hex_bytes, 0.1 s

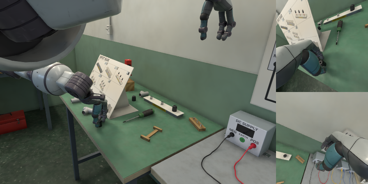R 287 42 727, 0 100 0, 91 0 41, 66, tips 21 14 153, 29 101 155, 6 101 154. L -172 468 784, 0 100 0, -26 0 -97, 31, tips 22 -32 153, 30 -84 155, 6 -84 154. Base. Camera 496, 1 37 93, 100 -4 0

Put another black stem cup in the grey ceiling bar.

80080080080080080070F800800800800800800800800800800800800800800800D5280082E8008007DB8018007DF801800800800
